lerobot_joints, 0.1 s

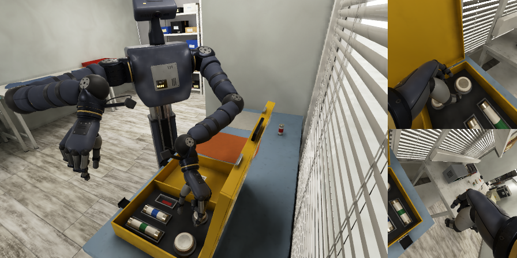R joints 82 65 -75 118 -130 97 -110, 524 -349 294, -4 -16 -99, 90 -44 4, 18, tips 15 24 124, 15 70 125, 7 44 74, -10 40 66, -22 39 59. L joints 63 1 -84 69 20 -63 115, 637 -130 105, 19 -47 -86, -91 -41 2, 34, tips 15 -13 124, 15 -81 126, 6 -43 74, -10 -41 66, -21 -39 60. Torso joints 753. Base. Camera 1013 -242 622, -81 33 -48, 41 91 -7
{"right_j1.pos": 82.3, "right_j2.pos": 64.7, "right_j3.pos": -74.9, "right_j4.pos": 117.5, "right_j5.pos": -129.7, "right_j6.pos": 96.6, "right_j7.pos": -110.3, "right_grip.pos": 19, "right_thumb_x.pos": 14.8, "right_thumb_y.pos": 23.6, "right_thumb_z.pos": 124.0, "right_index_x.pos": 15.1, "right_index_y.pos": 70.2, "right_index_z.pos": 125.1, "right_middle_x.pos": 6.7, "right_middle_y.pos": 43.8, "right_middle_z.pos": 74.4, "right_ring_x.pos": -9.7, "right_ring_y.pos": 40.3, "right_ring_z.pos": 65.9, "right_little_x.pos": -21.5, "right_little_y.pos": 39.4, "right_little_z.pos": 59.1, "left_j1.pos": 62.7, "left_j2.pos": 0.9, "left_j3.pos": -84.2, "left_j4.pos": 68.6, "left_j5.pos": 20.4, "left_j6.pos": -63.0, "left_j7.pos": 114.9, "left_grip.pos": 36, "left_thumb_x.pos": 14.8, "left_thumb_y.pos": -12.7, "left_thumb_z.pos": 124.3, "left_index_x.pos": 14.5, "left_index_y.pos": -80.6, "left_index_z.pos": 125.5, "left_middle_x.pos": 6.0, "left_middle_y.pos": -43.4, "left_middle_z.pos": 74.3, "left_ring_x.pos": -10.1, "left_ring_y.pos": -40.5, "left_ring_z.pos": 65.9, "left_little_x.pos": -21.2, "left_little_y.pos": -39.2, "left_little_z.pos": 59.8, "t1.pos": 753.4, "forward.pos": 0.0, "left.pos": 0.0, "turn_left.pos": 0.0}

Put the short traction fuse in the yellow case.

{"right_j1.pos": 82.3, "right_j2.pos": 64.8, "right_j3.pos": -74.9, "right_j4.pos": 117.6, "right_j5.pos": -129.7, "right_j6.pos": 96.6, "right_j7.pos": -110.3, "right_grip.pos": 19, "right_thumb_x.pos": 15.0, "right_thumb_y.pos": 23.2, "right_thumb_z.pos": 124.0, "right_index_x.pos": 15.0, "right_index_y.pos": 69.3, "right_index_z.pos": 125.1, "right_middle_x.pos": 6.6, "right_middle_y.pos": 43.9, "right_middle_z.pos": 74.6, "right_ring_x.pos": -9.7, "right_ring_y.pos": 40.3, "right_ring_z.pos": 66.1, "right_little_x.pos": -21.3, "right_little_y.pos": 39.4, "right_little_z.pos": 59.0, "left_j1.pos": 61.2, "left_j2.pos": 11.0, "left_j3.pos": -82.6, "left_j4.pos": 85.5, "left_j5.pos": 20.9, "left_j6.pos": -68.7, "left_j7.pos": 117.2, "left_grip.pos": 31, "left_thumb_x.pos": 14.8, "left_thumb_y.pos": -15.7, "left_thumb_z.pos": 124.3, "left_index_x.pos": 14.5, "left_index_y.pos": -77.9, "left_index_z.pos": 125.5, "left_middle_x.pos": 6.0, "left_middle_y.pos": -43.4, "left_middle_z.pos": 74.3, "left_ring_x.pos": -10.2, "left_ring_y.pos": -40.5, "left_ring_z.pos": 65.9, "left_little_x.pos": -20.8, "left_little_y.pos": -39.2, "left_little_z.pos": 60.0, "t1.pos": 753.2, "forward.pos": 0.1, "left.pos": 0.0, "turn_left.pos": 0.0}
